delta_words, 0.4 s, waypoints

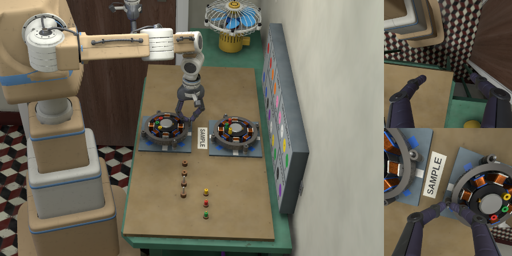R 25 1159 1362, -2 100 1, -97 -2 -24, 6, tips 0 -12 146, 0 11 146. L -195 1064 1734, 0 100 0, -15 0 99, 89, tips 0 53 146, 0 -52 147. Base. Camera 2049, 2 66 75, 100 -3 0

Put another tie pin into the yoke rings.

R up 2 near 2 tipaway 0 open 19t500494500i500513501 L right 0 close 1t500501500i500500500
